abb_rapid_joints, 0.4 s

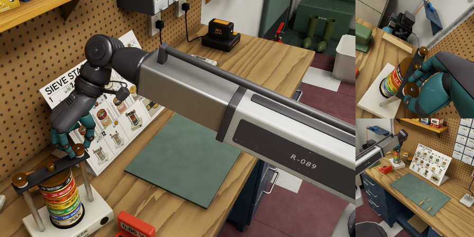R joints -11 101 165 33 -84 -62, 686 229 239, -1 0 -100, 27 96 0, 24, tips 15 27 122, 23 66 123, 6 66 123, -8 31 75, -17 31 66. Torso joints 700. Base. Camera 166 541 794, 46 -62 -64, -80 -60 0
MoveAbsJ [-10.6,100.6,164.9,33.0,-83.8,-62.4], vmax, fine, tool0;
g_MoveTo 23.8;
Set_thumb [15.0,27.2,121.8];
Set_index [23.3,66.1,122.6];
Set_middle [6.5,65.9,123.0];
Set_ring [-8.3,30.6,74.9];
Set_little [-17.0,31.3,66.2];
Set_torso [699.9];
Set_base [0.0,0.0,0.0];

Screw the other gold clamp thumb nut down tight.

MoveAbsJ [-14.3,101.6,115.6,16.8,-69.0,-28.3], vmax, fine, tool0;
g_MoveTo 9.0;
Set_thumb [16.0,39.8,118.1];
Set_index [22.9,62.4,122.0];
Set_middle [6.0,58.9,120.0];
Set_ring [-8.2,28.9,68.6];
Set_little [-16.4,30.1,59.4];
